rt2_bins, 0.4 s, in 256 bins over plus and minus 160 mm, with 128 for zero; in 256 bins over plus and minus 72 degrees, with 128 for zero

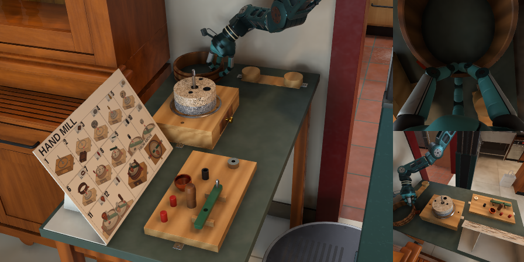R 534 -300 844, 30 -8 -95, -69 -71 -15, 8, tips 0 -8 154, 7 4 154, -18 11 153. Base. Camera -81 1331 1785, 33 -75 -57, -93 -36 -6

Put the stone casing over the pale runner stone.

0 128 128 128 128 128 128 168 128 151 107 102 112 94 157 111 98 128 128 128
